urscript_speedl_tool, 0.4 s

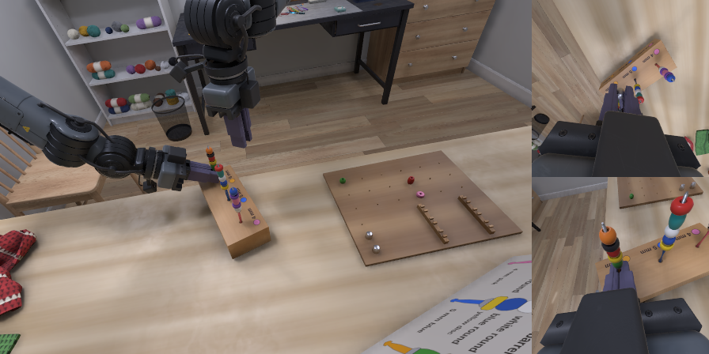R -166 440 462, 83 52 19, 22 0 -98, 5. L -80 316 432, 1 100 -1, -42 0 -91, 13. Base. Camera 512, -7 70 71, 99 10 0

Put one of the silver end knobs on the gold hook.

speedl(in_tool([0.000, 0.000, 0.000, 0.00, 0.00, 0.00]), a=5) # right
rq_move(254) # right
speedl(in_tool([-0.182, 0.008, 0.005, 0.00, -0.02, -0.28]), a=5) # left
rq_move(255) # left
set_base([0.000, 0.000, 0.000])
